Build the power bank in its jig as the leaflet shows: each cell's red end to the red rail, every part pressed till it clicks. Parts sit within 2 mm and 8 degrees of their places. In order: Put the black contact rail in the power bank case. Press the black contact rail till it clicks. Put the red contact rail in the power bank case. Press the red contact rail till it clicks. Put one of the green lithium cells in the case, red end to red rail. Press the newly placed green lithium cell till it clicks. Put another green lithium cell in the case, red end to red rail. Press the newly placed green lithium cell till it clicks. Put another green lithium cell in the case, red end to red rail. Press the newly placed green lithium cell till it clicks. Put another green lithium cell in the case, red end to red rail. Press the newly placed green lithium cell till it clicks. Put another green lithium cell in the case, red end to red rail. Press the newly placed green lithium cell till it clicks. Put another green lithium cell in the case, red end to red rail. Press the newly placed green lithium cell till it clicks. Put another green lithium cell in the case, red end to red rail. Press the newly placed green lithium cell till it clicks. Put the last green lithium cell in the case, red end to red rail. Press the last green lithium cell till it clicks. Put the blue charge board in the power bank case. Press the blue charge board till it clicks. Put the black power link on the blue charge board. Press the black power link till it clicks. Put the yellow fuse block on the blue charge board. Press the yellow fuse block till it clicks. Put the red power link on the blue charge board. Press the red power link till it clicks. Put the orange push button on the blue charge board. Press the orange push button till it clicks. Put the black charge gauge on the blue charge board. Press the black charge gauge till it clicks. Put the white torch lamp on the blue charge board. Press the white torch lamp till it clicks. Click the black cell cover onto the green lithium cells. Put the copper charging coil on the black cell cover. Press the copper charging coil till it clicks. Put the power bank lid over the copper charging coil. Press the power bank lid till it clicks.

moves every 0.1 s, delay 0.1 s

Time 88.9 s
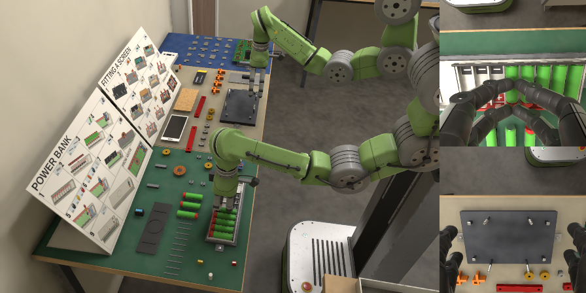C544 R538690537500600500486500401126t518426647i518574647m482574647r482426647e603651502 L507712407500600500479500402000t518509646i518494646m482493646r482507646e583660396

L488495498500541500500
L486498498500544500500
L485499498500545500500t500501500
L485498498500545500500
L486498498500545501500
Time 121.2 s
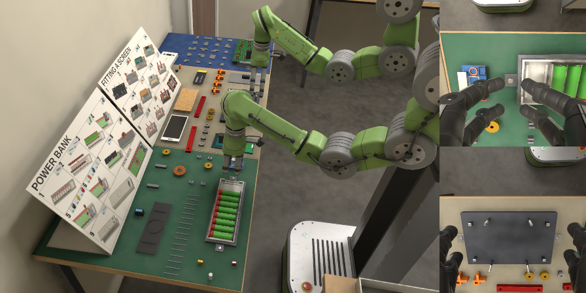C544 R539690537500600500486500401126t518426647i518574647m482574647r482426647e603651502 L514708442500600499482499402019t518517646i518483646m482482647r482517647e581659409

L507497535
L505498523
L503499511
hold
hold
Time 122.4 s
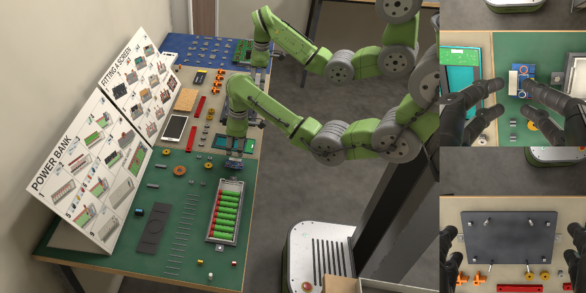C544 R539690537500600500486500401126t518426647i518574647m482574647r482426647e603651502 L516707462500600500481500402019t518518646i518482646m482482646r482518647e578657417

Lt500535505i500464504m500464504r500536504
Lt500545501i500452500m500452500r500548500
Lt500538496i500459496m500459496r500540496
Lt500524495r500524495
hold
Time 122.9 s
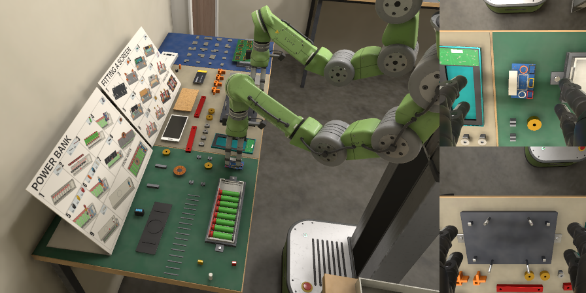C544 R539690537500600500486500401126t518426647i518574647m482574647r482426647e603651502 L516707462500600500481500402121t518568649i518432648m482432649r482568649e578657417

hold
hold
L501500498t500493500i500505500m500505500r500495500
Lt500487500i500511500m500511500r500489500
L500501499i500512500m500511500r500489500
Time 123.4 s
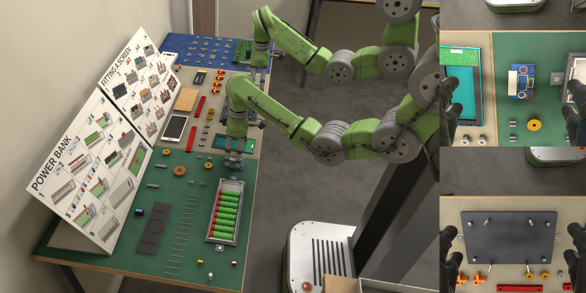C544 R539690537500600500486500401126t518426647i518574647m482574647r482426647e603651502 L516707462500600500481500402125t518571647i518430647m482430647r482570647e578657417

Lt500491499i500511499m500510499r500490499
L501501499t500494499i500511499m500510499r500490499
Lt500495500i500511500m500511500r500490500
L501500499t500495500i500513500m500512500r500489500
L501500499t500493500i500513495m500512497r500488498
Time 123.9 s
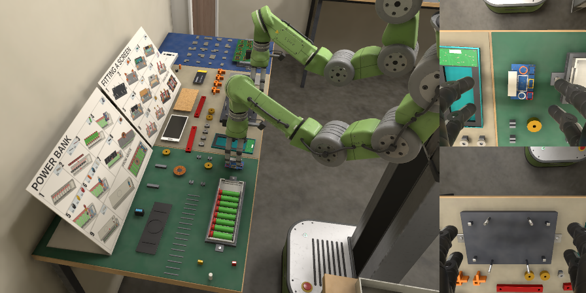C544 R539690537500600500486500401126t518426647i518574647m482574647r482426647e603651502 L516708462500600500481500402093t518557647i518448646m482447647r482553647e578657417

L501501499t500492500i500512492m500512494r500489495
Lt500491500i500512486m500513487r500488489
L501500499t500491498i500512489m500512487r500487486
L501501499t500491494i500511492m500511490r500489489
Lt500491490i500510497m500510496r500490494
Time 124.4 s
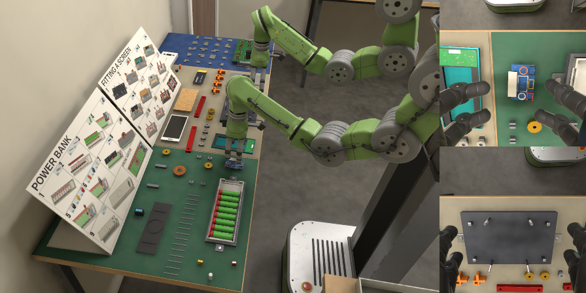C544 R539690537500600500486500401126t518426647i518574647m482574647r482426647e603651502 L516709462500600500481500402059t518544646i518469632m482468633r482532634e578657416

L500501499t500490487i500506499m500509499r500491498
Lt500489490i500505500m500505500r500494500
L501500499t500491494i500504500m500505500r500495500
L501500499t500493498r500497500
L501501499t500493499
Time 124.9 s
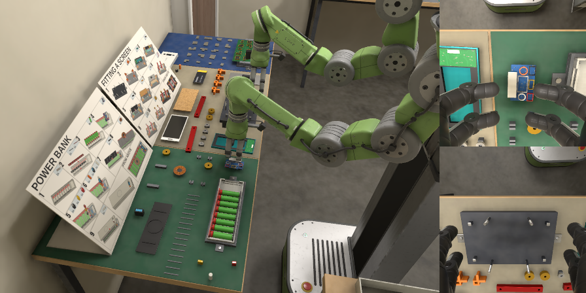C544 R539690537500600500486500401126t518426647i518574647m482574647r482426647e603651502 L516709462500600500481500402033t518528631i518478631m482478631r482522631e578657416

Lt500494500
L501501499t500495500r500499500
Lt500498499i500505498m500505498r500494498
Lt500499500i500501500m500500499r500499500
L501500500m500499500
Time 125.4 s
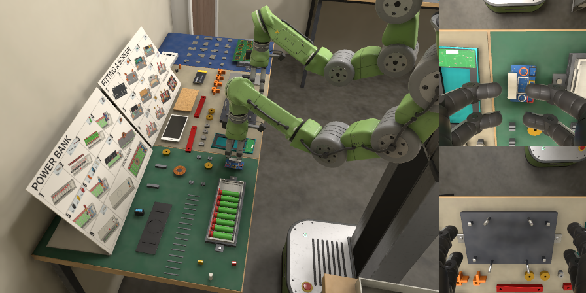C544 R539690537500600500486500401126t518426647i518574647m482574647r482426647e603651502 L516710462500600500481500402024t518520631i518480630m482481630r482519630e578657416

L501501499i500498501
L501501499
Lr500501500
L500500499
L500501499
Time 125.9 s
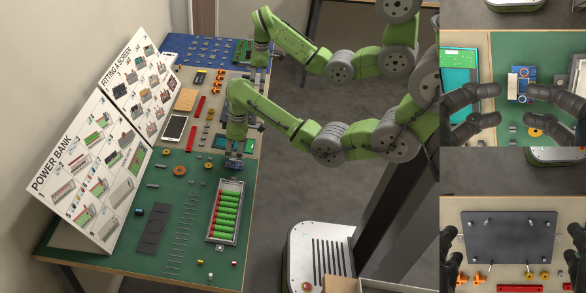C544 R539690537500600500486500401126t518426647i518574647m482574647r482426647e603651502 L516711462500600500481500402024t518520631i518480631m482480630r482519631e578658416

L501501499
hold
L501500499
L501501499
hold
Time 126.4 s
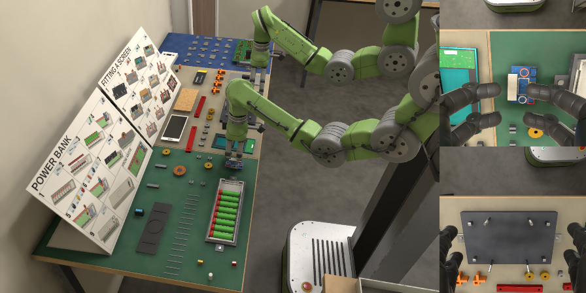C544 R539690537500600500486500401126t518426647i518574647m482574647r482426647e603651502 L516711462500600500481500402024t518520631i518480631m482480630r482520631e578658416

L501501499
hold
hold
L501500499
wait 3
L500505499
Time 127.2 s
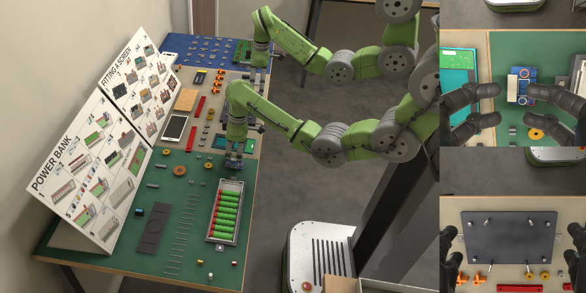C544 R539690537500600500486500401126t518426647i518574647m482574647r482426647e603651502 L516712462500600500481500402024t518520631i518480631m482480630r482520631e578658416

L500511500
L501516499
L501517499
L501514499
L501510499
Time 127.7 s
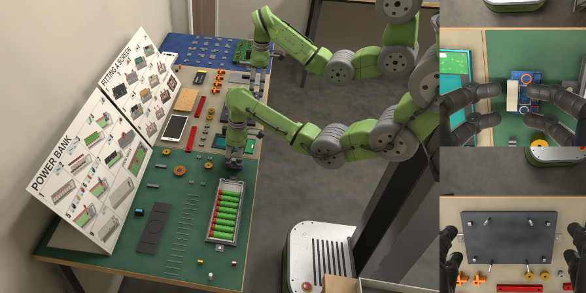C544 R539690537500600500486500401126t518426647i518574647m482574647r482426647e603651502 L516718462500600500481500402024t518520631i518480631m482480630r482520631e579659416

hold
L501501499
hold
hold
Lt500497500i500503500m500502500r500497500
Lt500494500i500505500m500505500r500495500
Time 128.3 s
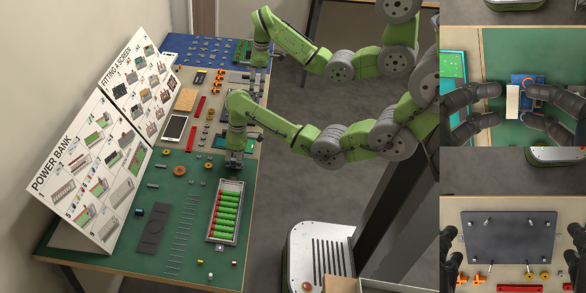C544 R539690537500600500486500401126t518426647i518574647m482574647r482426647e603651502 L516722462500600500481500402024t518520631i518480631m482480630r482520631e579660416

Li500505500
Lt500496500i500505500m500505500r500495500
Lt500497500i500505500m500505500r500495500
Li500505500m500505500r500495500
Lt500497500i500505500m500505500r500495500
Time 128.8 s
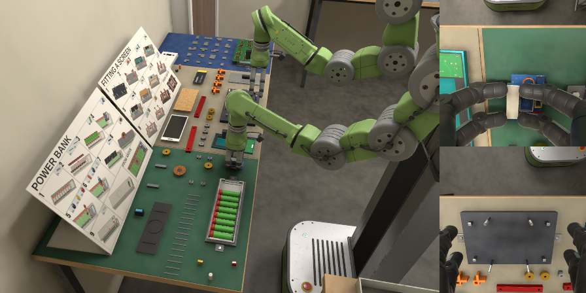C544 R539690537500600500486500401126t518426647i518574647m482574647r482426647e603651502 L516722462500600500481500402010t518513631i518487631m482487631r482513631e579660416

Lt500500499i500502499m500502499r500498499
Lt500498497i500505496m500505496r500494496
hold
Lm500505497
Li500505497m500506497
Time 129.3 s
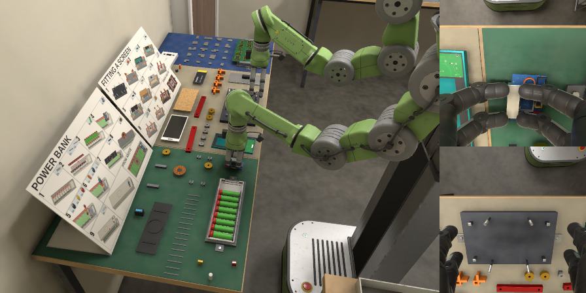C544 R539690537500600500486500401126t518426647i518574647m482574647r482426647e603651502 L516721462500600500481500402009t518513630i518488630m482488630r482512630e579660416

Lt500497499i500506497m500507497r500493496
Lt500496499i500507497r500492496
Lt500496498i500508496m500508496r500491495
L501499499t500495497m500509495
L500495499i500509495m500510495r500490494
L500489498
L500482492
L499479483
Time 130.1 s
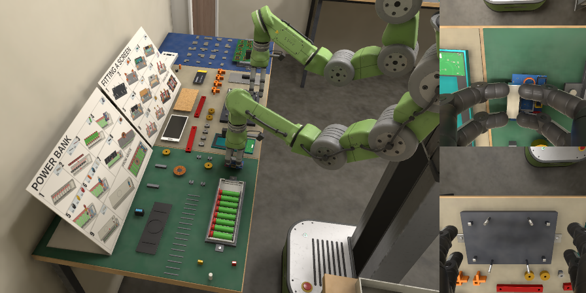C544 R539690537500600500486500401126t518426647i518574647m482574647r482426647e603651502 L516719462500600500481500402009t518513630i518489630m482488630r482512631e579659416

L497484469500499500500
L495492457
L494498453500498500500
L495502456499498500500
L497507470
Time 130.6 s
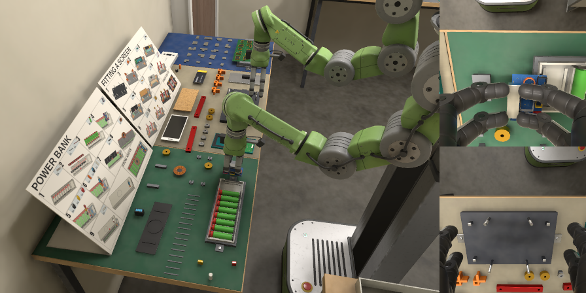C544 R539690537500600500486500401126t518426647i518574647m482574647r482426647e603651502 L514713447500600501482501402009t518513630i518488630m482488630r482512631e582661408

L499509485
L500506494
L500502498
hold
hold
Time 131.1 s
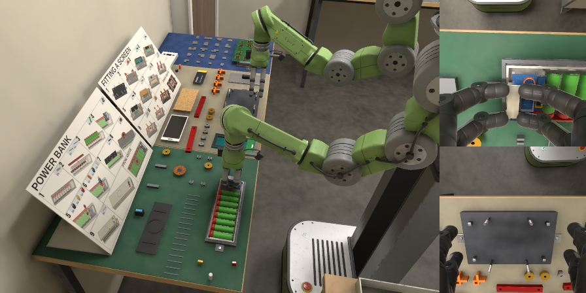C544 R539690537500600500486500401126t518426647i518574647m482574647r482426647e603651502 L513716436500600500483500401009t518513630i518488630m482488630r482512631e583662405

hold
hold
L500504500500499500500
L500508500501498500500
L501510500
L501509499500499500500
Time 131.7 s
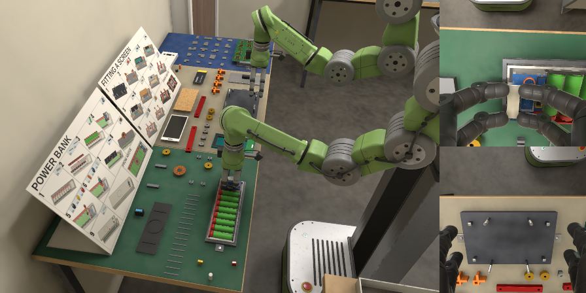C544 R539690537500600500486500401126t518426647i518574647m482574647r482426647e603651502 L513718436500600500485500401009t518513630i518488630m482488630r482512631e583662405

L501505499
Lt500496498m500510494r500489493
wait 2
Lt500498499i500505498m500505497r500494497
Lt500500499i500501500m500501500r500499500
Lt500501500i500499500m500499500r500501500
Lt500502500i500498500m500498500r500502500
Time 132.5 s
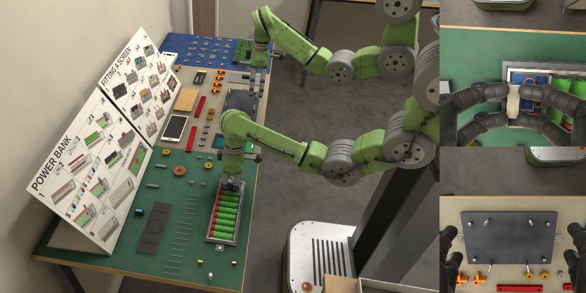C544 R539690537500600500486500401126t518426647i518574647m482574647r482426647e603651502 L513721436500600500486500401009t518513630i518488630m482488630r482513631e583663405

Lt500503500i500497500m500497500r500503500
Lt500504500i500496500m500496500r500504500
Li500495500m500496500r500504500
Lt500502501
hold
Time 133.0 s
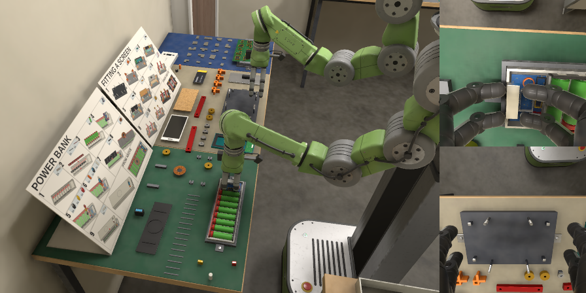C544 R539690537500600500486500401126t518426647i518574647m482574647r482426647e603651502 L513721436500600500486500401018t518518630i518484630m482483630r482517631e583663405

hold
L501497500
L501493500
L501491500
L501490499
L500491499500504500500t500498500i500501500m500501500r500499500
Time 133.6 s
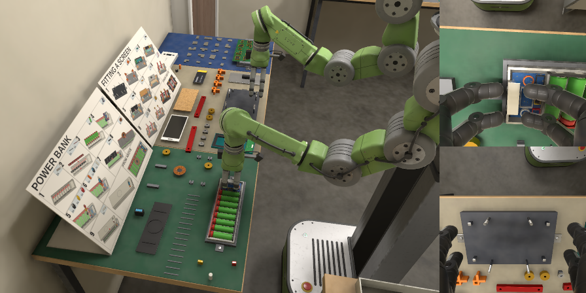C544 R539690537500600500486500401126t518426647i518574647m482574647r482426647e603651502 L513718436500600500486500401020t518518631i518482630m482482630r482518631e583663405

L500496499500511500500t500495498i500506498m500506498r500494497
L501499500500521500500t500497500i500502500m500502500r500498500
L501499500500532500500t500497498i500504498m500504498r500496498
L501499499500541500500t500494497i500509496m500509496r500491496
L501500499500545500500t501500500i500502500m500502500r500498500
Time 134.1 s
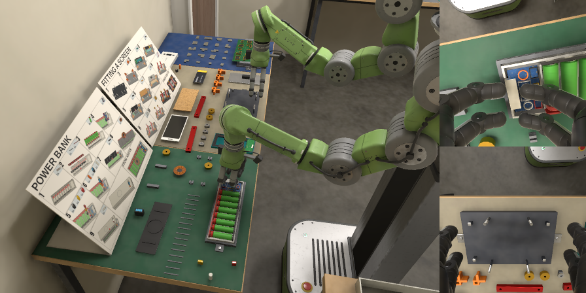C544 R539690537500600500486500401126t518426647i518574647m482574647r482426647e603651502 L513716436500600500456500410013t518514630i518485630m482486630r482515630e583662405

L501499499500546500500t500502502i500497502m500497502r500503502
L501499499500546500500
L500499499500545500500
L501500500500544500500
L501500500500537500500
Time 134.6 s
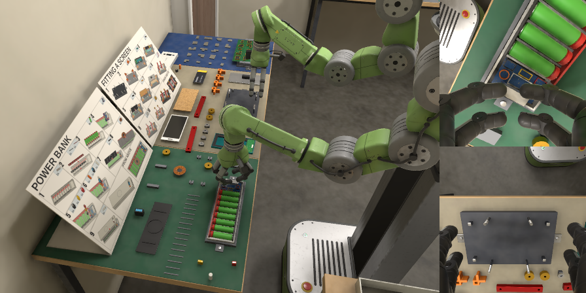C544 R539690537500600500486500401126t518426647i518574647m482574647r482426647e603651502 L513716436500600500404500473013t518514630i518485630m482486630r482515630e583660405

L501499499500527501500
L501499499501516501500
Le499493500
L501502499500501500500
L501506499
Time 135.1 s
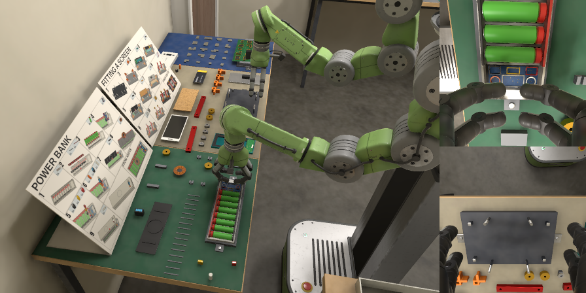C544 R539690537500600500486500401126t518426647i518574647m482574647r482426647e603651502 L513716436500600500401500517014t518514630i518485630m482485630r482515630e583659405

L501509500
L501510500
L500509499
L501508499
L501507499
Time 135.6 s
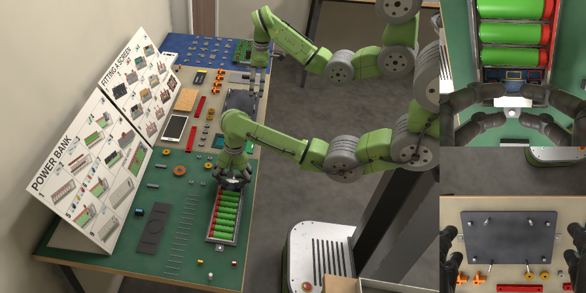C544 R539690537500600500486500401126t518426647i518574647m482574647r482426647e603651502 L513721436500600500401500517014t518514630i518485630m482485630r482515630e583659405

L501508499
L501510499t500501502i500500502
L502510499t501502502
Lt501503503i500501503
hold
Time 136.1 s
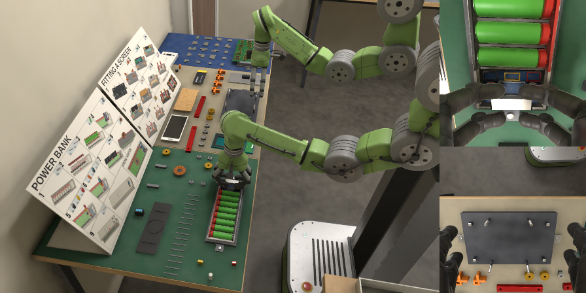C544 R539690537500600500486500401126t518426647i518574647m482574647r482426647e603651502 L512722436499600500401499517014t518513629i518484628m482485630r482515630e583659405

Li500499503m500501500r500499500
Lt500500501i500502501m500504498r500496498
Lt500497500i500505499m500507497r500493497
L502505498t500496499i500507498m500508496r500492496
L502497498i500506499m500505498r500495498
L503489498t500499501i500502500m500502499r500498499
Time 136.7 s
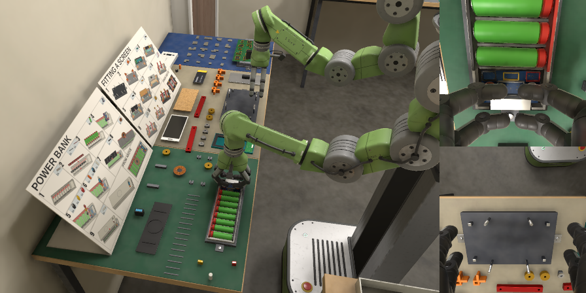C544 R539690537500600500486500401126t518426647i518574647m482574647r482426647e603651502 L512722437499600499401499517010t519512628i518487627m482490628r482510628e583660405

L502481499t500503502i500498502m500496502r500503502
L502472499t500506502i500494503m500492503r500508503
L502461499t500506502i500494503m500491503r500509503
L505459508499504500500m500494502
L514468524497513501500r500503501
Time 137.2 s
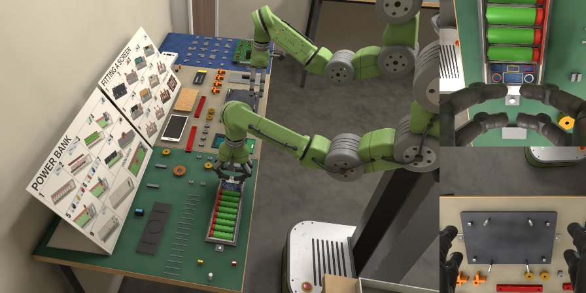C544 R539690537500600500486500401126t518426647i518574647m482574647r482426647e603651502 L513710436499600500401499517013t519515629i518486629m482487629r482513629e584657405

L522480537495519503500i500499501
L527491544494523504500
L529497546494525505500
L529499546495525506500
L528500545496524506500
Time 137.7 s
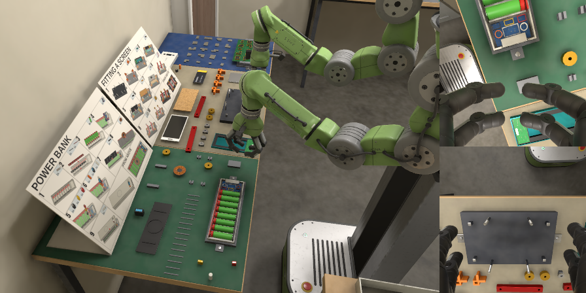C544 R539690537500600500486500401126t518426647i518574647m482574647r482426647e603651502 L522701453493600493411497545017t519517630i518484631m482484630r482516630e588653412

L527500542497523506500
L523499535499520505500
L517499525500514503500
L510500514500508502500
hold
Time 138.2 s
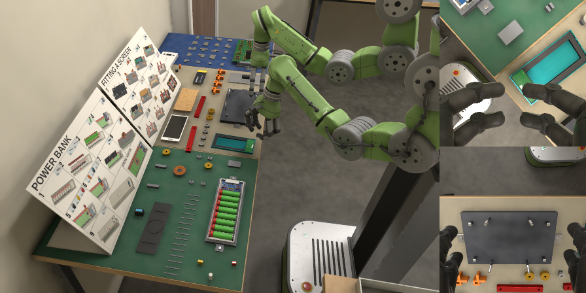C544 R539690537500600500486500401126t518426647i518574647m482574647r482426647e603651502 L536701476479597493439493579017t519517630i518484631m482484630r482516630e593653418

hold
hold
L501499499
hold
B502497500
